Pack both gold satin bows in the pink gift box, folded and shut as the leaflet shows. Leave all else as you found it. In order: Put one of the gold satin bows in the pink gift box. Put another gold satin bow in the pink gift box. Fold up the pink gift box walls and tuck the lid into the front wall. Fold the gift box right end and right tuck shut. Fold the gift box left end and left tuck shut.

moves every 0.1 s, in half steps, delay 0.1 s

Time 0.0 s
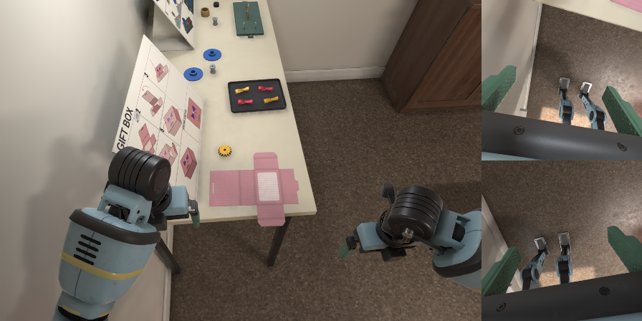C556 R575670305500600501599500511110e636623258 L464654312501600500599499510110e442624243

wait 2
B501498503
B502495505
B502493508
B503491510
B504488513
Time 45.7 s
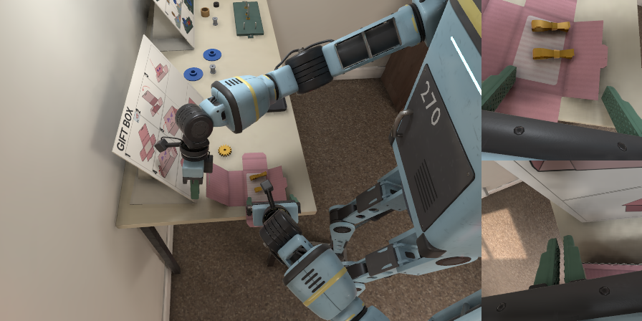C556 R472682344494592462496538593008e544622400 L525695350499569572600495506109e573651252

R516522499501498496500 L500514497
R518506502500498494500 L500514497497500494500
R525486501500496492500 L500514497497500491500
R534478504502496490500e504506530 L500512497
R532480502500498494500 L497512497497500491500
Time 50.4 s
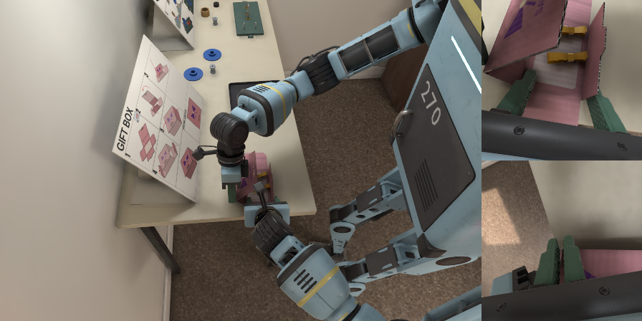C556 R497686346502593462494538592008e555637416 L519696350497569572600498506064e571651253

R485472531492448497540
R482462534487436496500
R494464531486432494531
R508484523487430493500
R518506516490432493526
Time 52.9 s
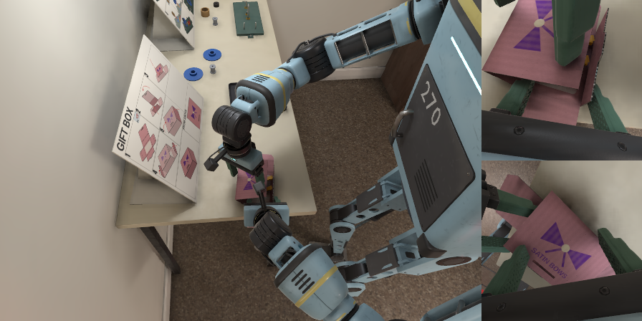C556 R506685358522596482425528561088e551631421 L519696349502569572600498499064e569650253

R504512499489504486500 L503516492496512496500
R506508500496504493500 L503516492496512496500
R513506496500506500500
R519506493501510501492
R520506492503510500500
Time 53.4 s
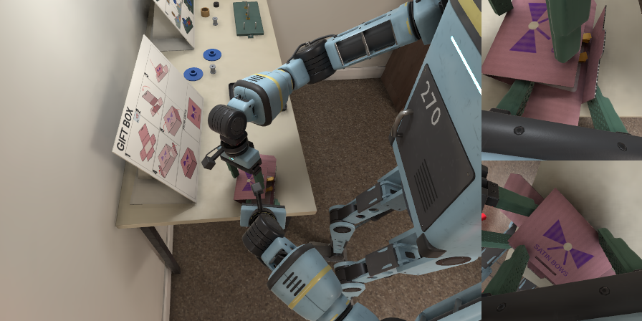C556 R507685358522595479430531564084e552632422 L519696348507569572600498493064e567649254

R520510492500508497488
hold
R514514489
hold
hold
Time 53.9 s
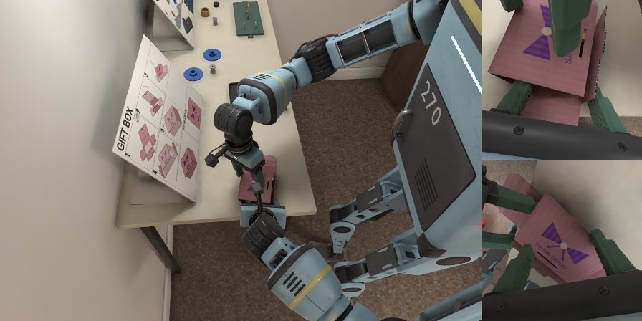C556 R508684358520596480431528567074e553632423 L519696348507569572600498492064e567649254

hold
R507506490496502496500
R500496492497502497500
R486492494494504494500
R472490497487504490504
R458492502483504486500
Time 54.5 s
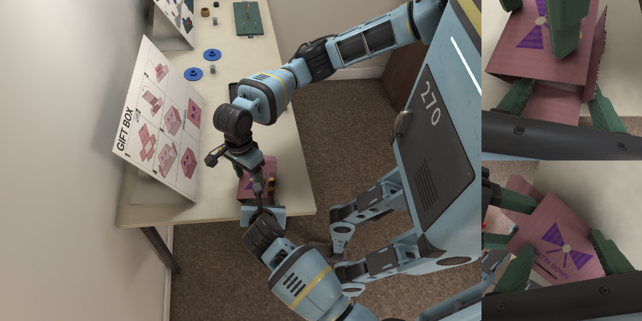C556 R506683358523594477434533568076e551631421 L519696348507569572600498493064e567649254

R455496502482506481508
R468506498481506483500
R483514494483504486504
R496522493490502490500
R500522492
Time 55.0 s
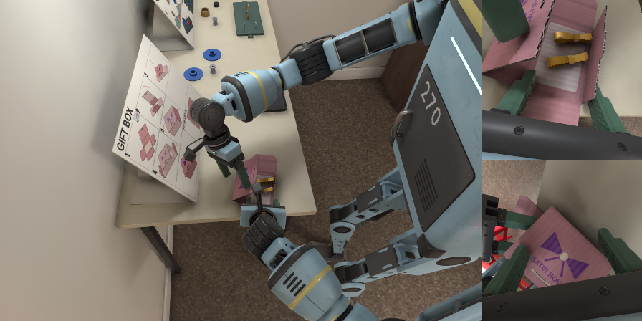C556 R499684357535586462443552564088e547628413 L519696348507569572600498493064e567649254

R501516496
hold
hold
R509508497
R519512493499500499500
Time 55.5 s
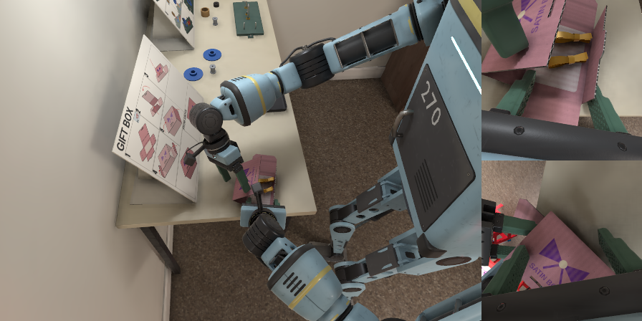C556 R500686356535586462443552564088e548629413 L519696348507569572600498493064e567649254

R517510495
R511500497
R511492497
R514486497
R514486497
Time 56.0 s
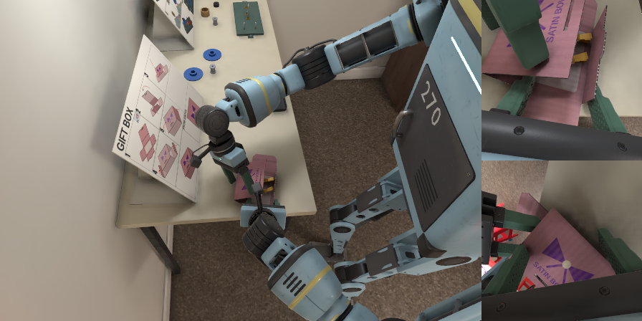C556 R504686355535585461443552563088e551632416 L519696348507569572600498493064e567649254

R517488498501500501500
R517494498503500503500
R514498497503500503500
R510500499
hold
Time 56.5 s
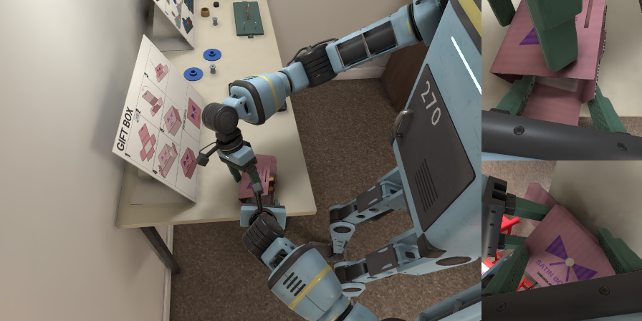C556 R508683354533587463442550564089e553634419 L519696348507569572600498493064e567649254

R500502500
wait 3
R499500499
hold
R497500500
hold
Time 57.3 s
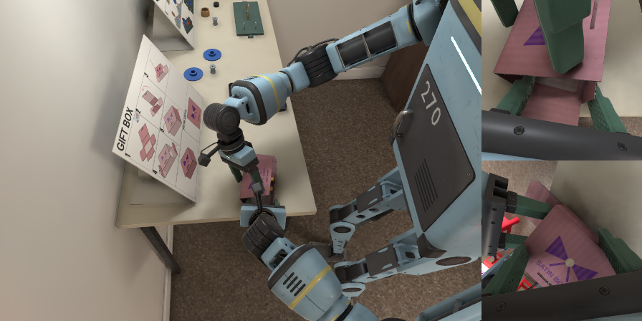C556 R508683354533587463442550564089e553634419 L519696348507569572600498493064e567649254

hold
hold
R503506503510500507500 L503516497496502496500
R508512506518500516484e504500516 L503516497496506496500
R510516510519500517500e505500520 L503516494496506496500
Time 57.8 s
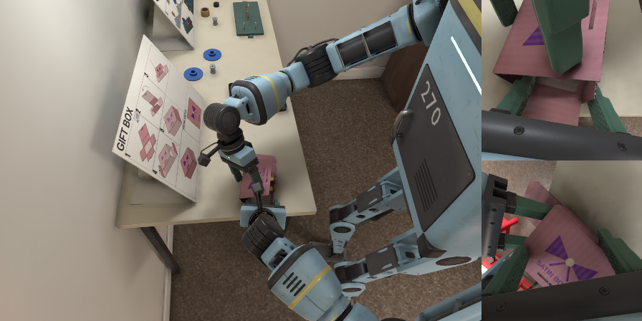C556 R508684355530590467440544566089e553634421 L519696348508569572600498491064e567648254

R505514511517500514500 L502516493496506496500
R503508506511500509500
hold
hold
hold
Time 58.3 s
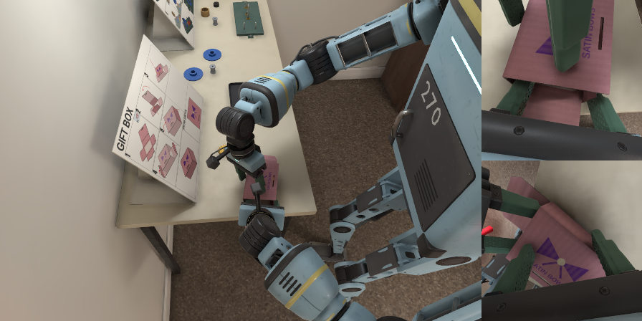C556 R510686356521595477436531570073e554634423 L519696348510569572599498488064e566648254

hold
R501500499
R504500499
R504504499507500507500
R501506499515500513500
R501504499511500509500
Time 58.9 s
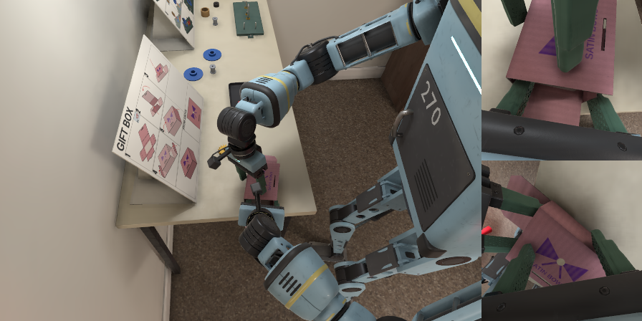C556 R510687356517596480435526572073e554634423 L519696348510569572599498488064e566648254

R504502499
R507502499
R507504499
R504502499
R506502500
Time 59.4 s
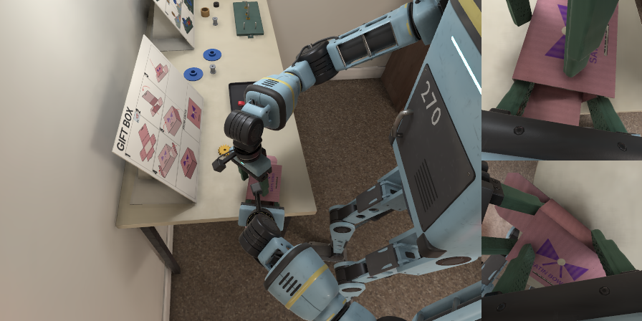C556 R512687356515598483434522572073e554634423 L519696348510569572599498487064e566648254

R503504500503500500500
R497506500506502503500
R497508500506502503500
R497508500504500504500
hold
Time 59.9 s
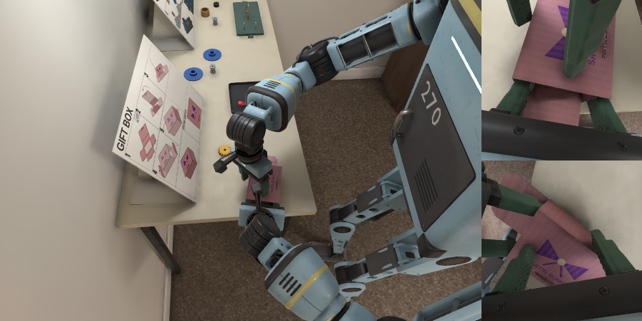C556 R512687356511599487434517573073e554634422 L519696348510569571599498487064e566648254

R497506500501500501500
hold
hold
L501502496497504497503
L503492492496506499500
L498488480497504500500
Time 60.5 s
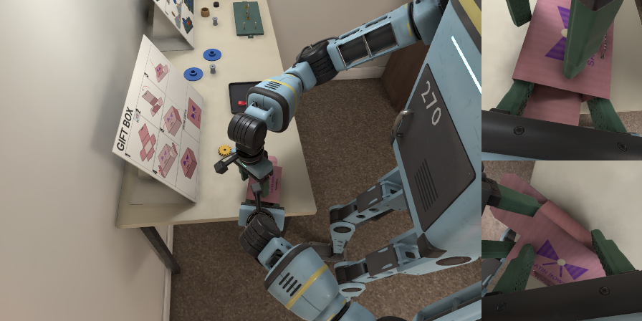C556 R511687356511598487434517573073e554634422 L519696347512570570599498485067e565648254

R499504501 L494488467
R496494501 L494492462499498499500
R494482506501502501500 L495492466497490497500
R495470518501510504500 L491492464493474496500
R501470535504520507500 L491492462486456491500
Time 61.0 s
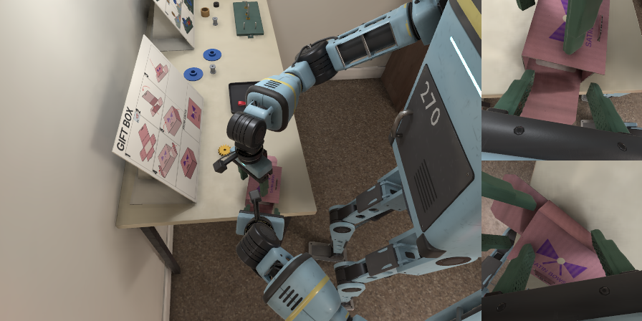C556 R511684357510599487435516574073e554633425 L518693339509571570599497490067e568646246

R510480554504534513500 L489494466482440487500e540514484
R518492571504546516500 L489498474479428484460e544526505
R525502584504554518500 L489500477476422484460e535526516
R524504588505556520460 L491498476475420483460e524526527
R527506588505558520460 L491500473475418483463
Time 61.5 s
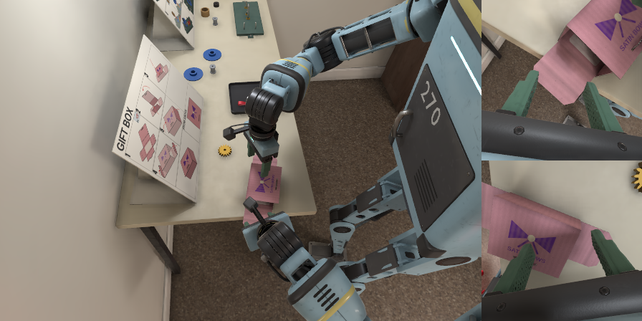C556 R515681377489599492472505596066e567636444 L514691329479586547581488558036e577651247

R527508588505558520460 L493500473475418483500
R524518577507550519463 L495496472476420484500
R520532561505538514500 L498498474478426485500
R512540538503524509500 L500500480480444488500
R505536517501510504500 L502500487486464491500
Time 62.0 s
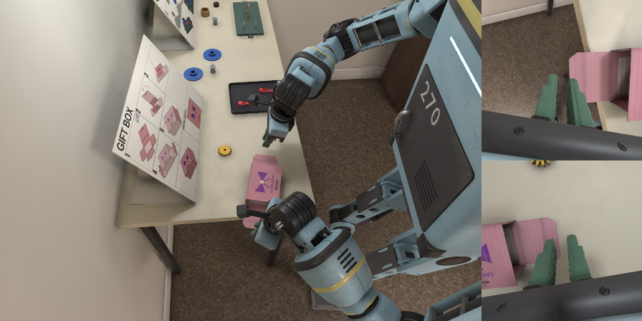C556 R521686395473596503511500599014e582638455 L513691323471595513528496596013e577656261

R501522504 L502500493493480496500
hold
R501502499
hold
hold
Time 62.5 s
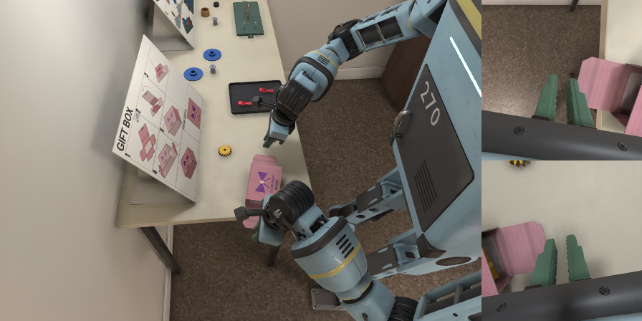C556 R521690396472596504514500599014e584639455 L513690321473596505516499599013e577656263

hold
R501524496500502500500 L499526504
R503544494 L496548507
R503540494 L500542506
R499522496 L501520504
R499510493 L503508509
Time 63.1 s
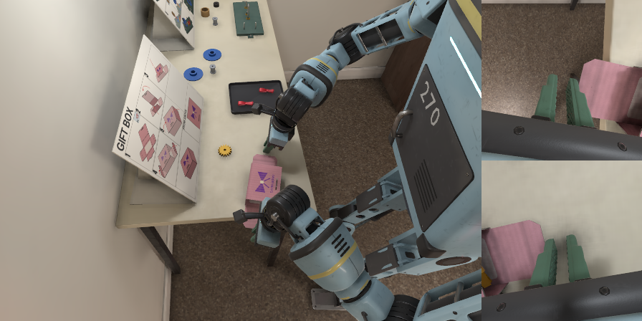C556 R522697395472596504514500599014e585641453 L513698323473596505516500599013e578657264

R499508487 L501504513
hold
L499500501
R500500489e496496501 L500494500
R499492487 L499490501
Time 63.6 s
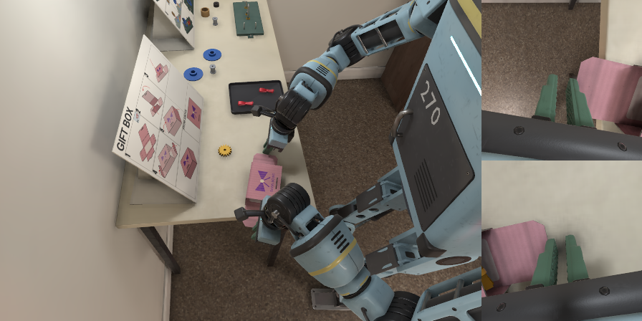C556 R522696395473596505515499599013e584641452 L513698324473596505516500599013e578657265

R497486489 L500486506500500500500
R499484490 L501486510
R499486487 L503486511
R499490487 L504490513
R499494487 L503494511
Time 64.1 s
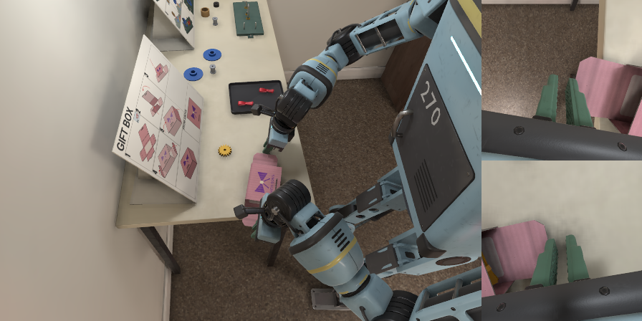C556 R521693393473596505515499599013e582641452 L513695324473596503515501599012e577657266

L501500507
R501506501 L501506499
R501510510 L499510490
R503512514 L498504483
R501510516 L498490480
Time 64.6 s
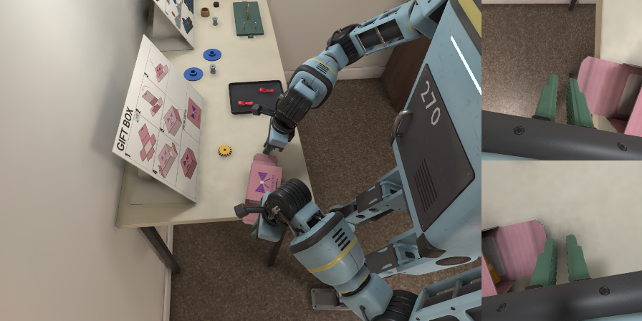C556 R521694393473596504515500599014e583641453 L513696324473596504515500599013e578657265

R501504510 L500468492
R501502504 L503450509503500500500
L504448535517500498500
L507458560530500494500
L513474577535500494500
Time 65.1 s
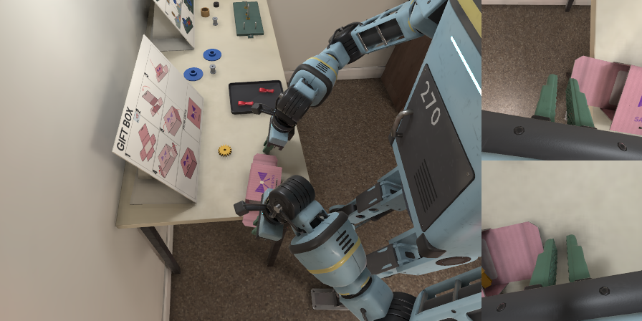C556 R522695395472596504514500599014e584640454 L513685327474596513515491598013e577657268

L515488585537500495500
L515494588538500494500
L512496585535500494500
L510502565523500498500
L506510541
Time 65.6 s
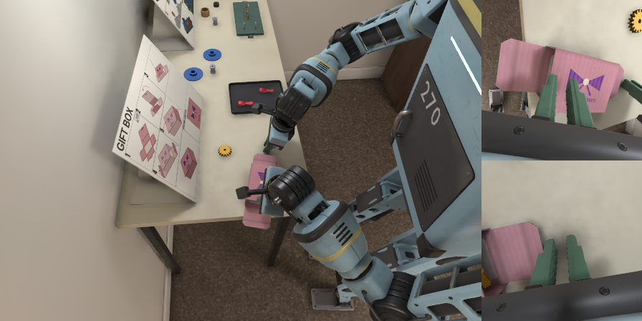C556 R522695395472596504514500599014e584640454 L517682350479588543514459590013e581660278

L504518521
L501524507
L501518501
hold
hold
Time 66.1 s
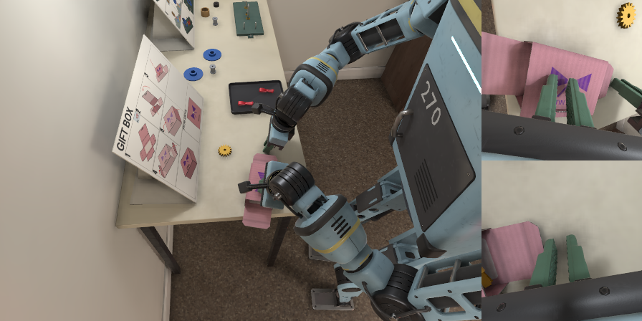C556 R522695395472596504514500599014e584640454 L518685354478587545514458589013e582660279

hold
hold
hold
R500498500
hold
R499498501
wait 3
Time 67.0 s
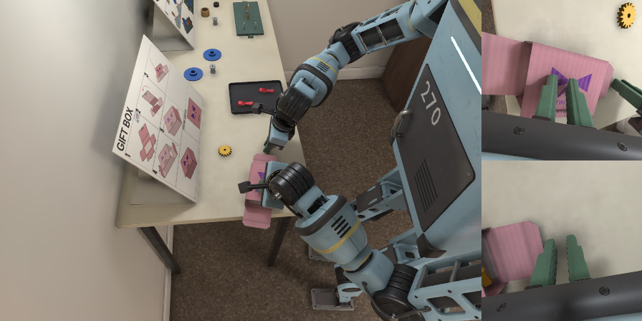C556 R522695395472596504514500599014e584640454 L518685354478587545514458589013e582660279

R501504499499502501500
R504508496 L500510500
R503508492500502500500
R497502489
R496492490496500501500
R497482491490500501500
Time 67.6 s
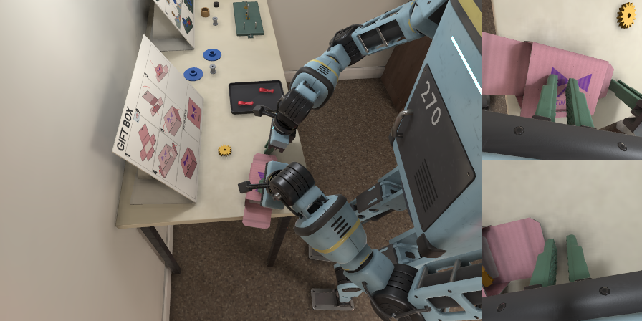C556 R522696393472596504516500599014e585641453 L517685354479587545514458589012e582660279

R497478486476500504500
R496478479462500506500
R496482476452500508500
R496486473446500507500
R496492476445500509500e543484536
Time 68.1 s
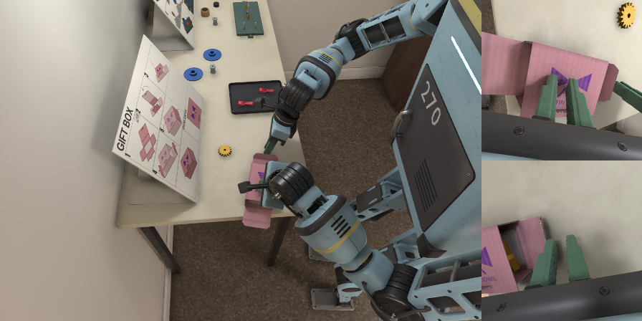C556 R521690388467589469515537592014e593639460 L517685354479587545514458589013e582660279

R496496476445500509500
R496500479447500509500
R496502482452500508500
R495500483465500506500
R495498486480500505500
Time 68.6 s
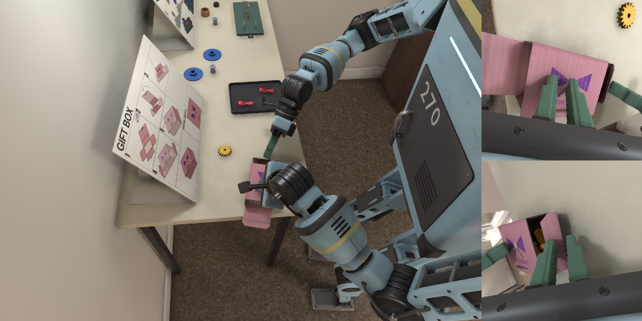C556 R521690382461564434510574566014e601636465 L517685354479587545514458589013e582660279

R496498484491500503500
R498498483497500500500
R497498486
R499498487
R497496489
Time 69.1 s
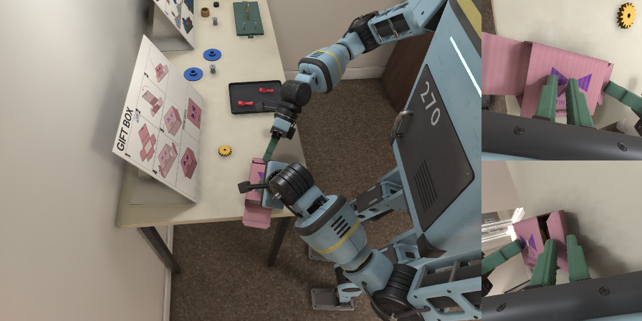C556 R520689378460561432509577563015e600638464 L517685354479587545514458589013e582660279

R497494491500500500497
R497490491500500500509
R497484489500500500490
R496488487500500500515 L500510500
R496494487500500500506 L499510501
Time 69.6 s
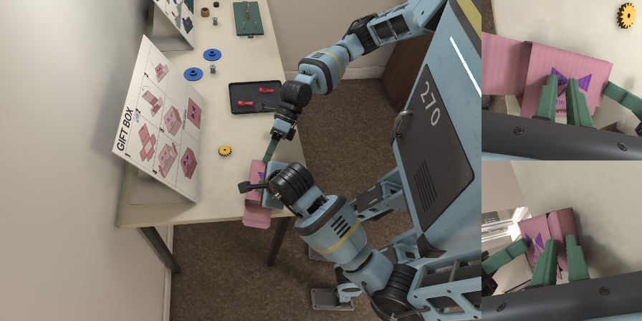C556 R519685376460561432509577563005e599639463 L517685354478587544514458590013e582660279

R499502490 L501510501
R499508493
R497500494 L503510500
R499500493 L504510501
R497498491
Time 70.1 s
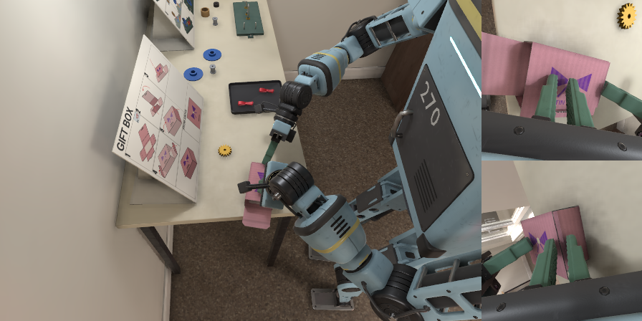C556 R519686374461562432510576564014e599640461 L517685354478587544514458590013e582660279

L501510501
R499500496
hold
hold
hold
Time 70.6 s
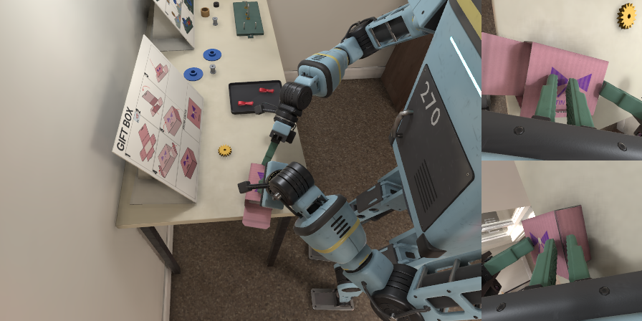C556 R519686373461562432510576564014e599640461 L517685354478587544514458590013e582660279

R499500496
R497500494
hold
hold
R501494507504500499500
R501486516510500499500
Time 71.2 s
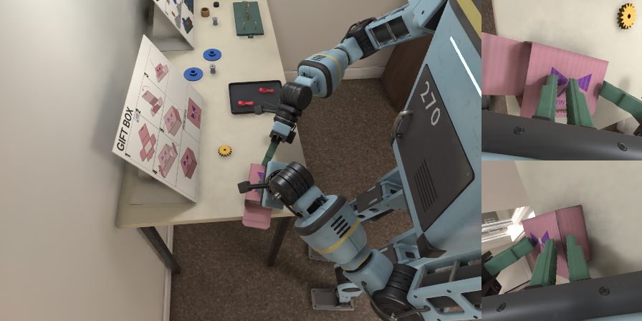C556 R519686373461562432510576564014e598640461 L517685354478587544514458590013e582660279

R500474508517500498500
R497468491524500496500 L503508500
R491478459528500495500 L502494493
R487496435527500496500 L500482480499500499500
R491506447517500498500 L491484447484500501500e482492470
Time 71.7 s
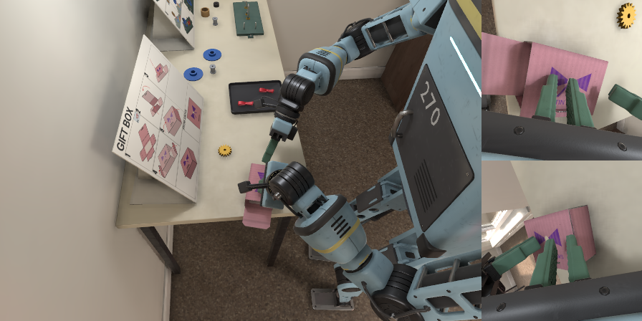C556 R518680369463576446512562578014e589644453 L518684353479587544514458590013e582660278

R499512479 L487494418470500504500
R501522496 L489502422472500505500
R501526499 L493508440477500502500
R500518500 L491506447480500502500
R501514501 L491510447480500502500
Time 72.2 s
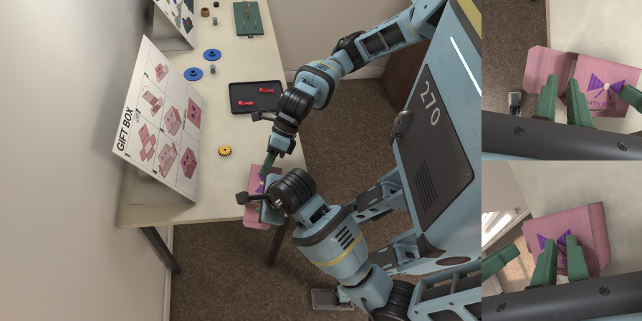C556 R517683364463578450512558581013e588646449 L515683335476594525515478597013e577658269

L488526439473500504500
L487542435467500504500
L492550457479500504500
L496546482
L500528494
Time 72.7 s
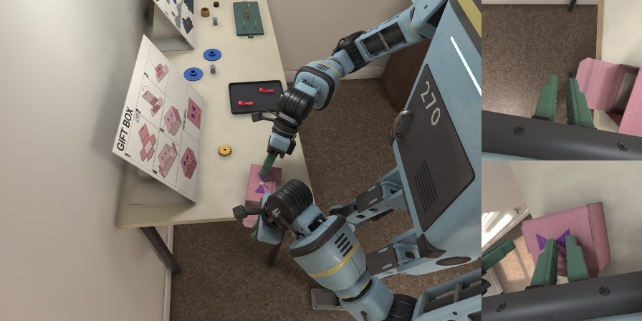C556 R517683364463578450512558581013e589646450 L513694321473596505516499599013e578657264

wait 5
L499500501
hold
hold
L497500500
hold
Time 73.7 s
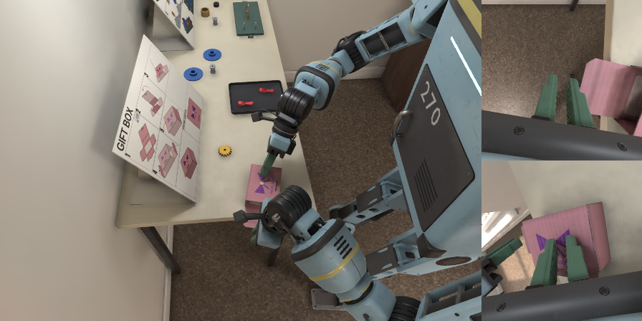C556 R517683364463578450512558581013e589646450 L513695321473596505515499599013e578657263

L499502501499500499500
L501510504
L501516507
L501512510
L501502513
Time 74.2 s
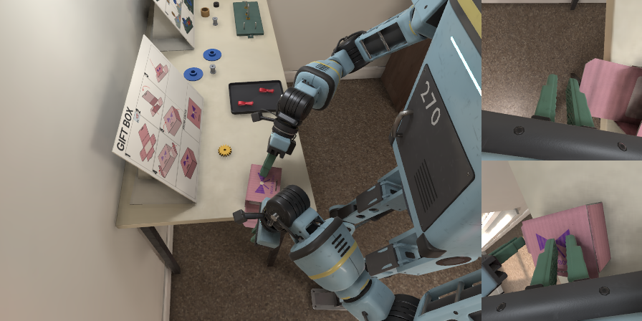C556 R517683364463578450512558581013e589646450 L513697322473596504515500599013e578657265

L501492513503500500500
L501484510510500499500
L503482514524500496500
L502482520538500494500
L504484524550500491500
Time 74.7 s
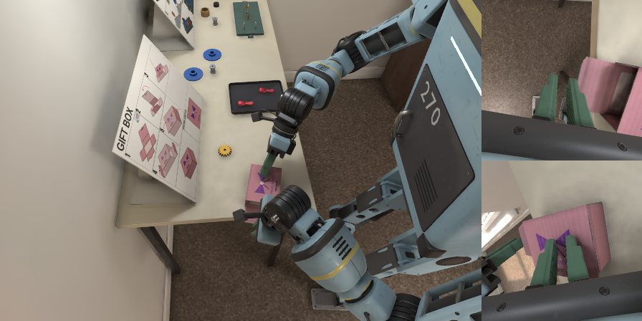C556 R517683364463578450512558581013e589646450 L513693327476594525515478596013e581658264

L504488524554500493500
L504492524554502493500
L504496524555502491500
L504500524553500491500
L504502521548500492500
